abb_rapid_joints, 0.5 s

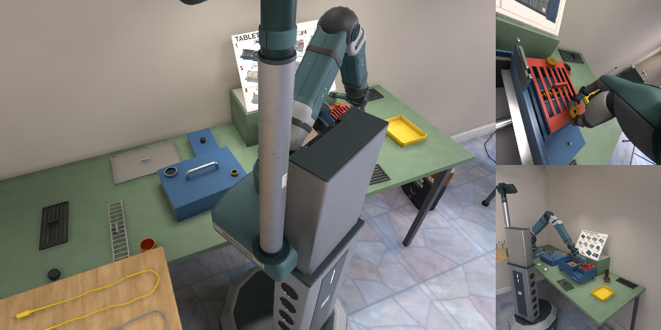R joints 84 37 109 -4 -2, 134 -575 159, -2 -1 -100, 13 -99 1, 3, tips 4 33 125, 27 57 126, 7 45 70. Torso joints 650. Base. Camera -328 499 960, 52 -51 -69, -72 -69 -3
MoveAbsJ [84.0,37.4,108.7,-3.5,-1.9], vmax, fine, tool0;
g_MoveTo 3.3;
Set_thumb [3.6,32.8,124.8];
Set_index [27.3,57.3,125.9];
Set_middle [6.9,44.9,69.6];
Set_torso [649.6];
Set_base [0.0,0.0,0.0];

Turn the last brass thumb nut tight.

MoveAbsJ [84.0,37.4,108.7,-3.5,-2.0], vmax, fine, tool0;
g_MoveTo 0.0;
Set_thumb [19.4,46.2,119.7];
Set_index [19.1,44.6,119.5];
Set_middle [6.9,44.9,68.8];
